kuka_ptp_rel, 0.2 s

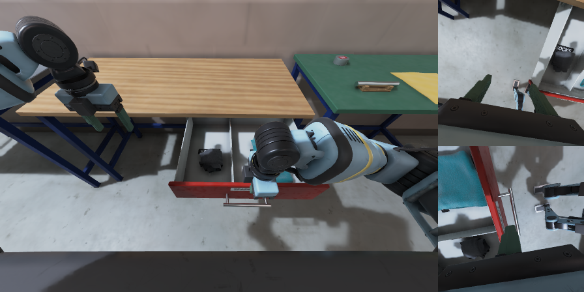R joints 98 33 -77 127 75 -101 -1, 377 -105 830, 0 1 -100, -100 -1 0, 0. L joints 128 55 -88 101 95 -97 46, 518 308 954, 1 0 -100, -1 -100 0, 80. Torso joints 360. Base. Head 0 52. Camera 206 0 1255, 62 0 -78, 0 -100 0

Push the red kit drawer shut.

R: PTP_REL {A1 -0.47, A2 0.07, A3 -0.41, A4 -0.31, A5 -0.76, A6 0.43, A7 -0.36}
